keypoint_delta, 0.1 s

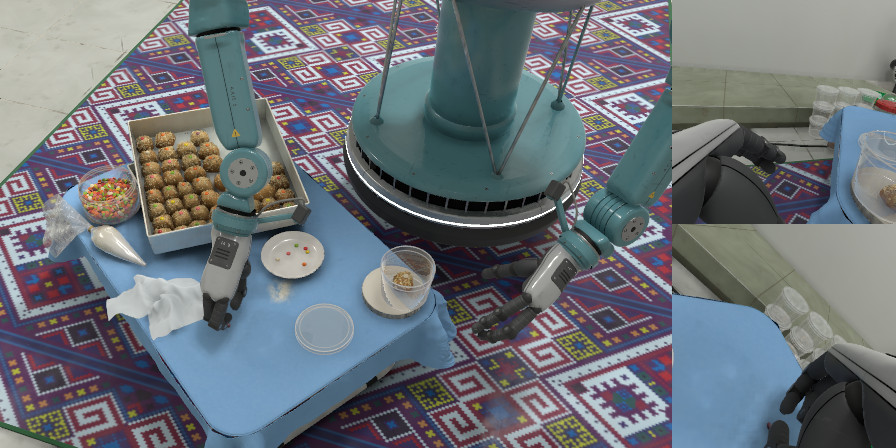R -145 829 612, -3 100 -2, -37 -3 -93, 2, tips 18 34 106, 18 60 108, 6 43 74. L 238 814 633, -73 66 18, 24 0 97, 95, tips 15 8 124, 21 -102 125, 4 -102 126. Camera 851, 1 72 70, 100 -2 0

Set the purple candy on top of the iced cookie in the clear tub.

R492509496499500496501500504t500500501i500499501m500500500 L500500500499500496501500504t500500501i500500500m500501500
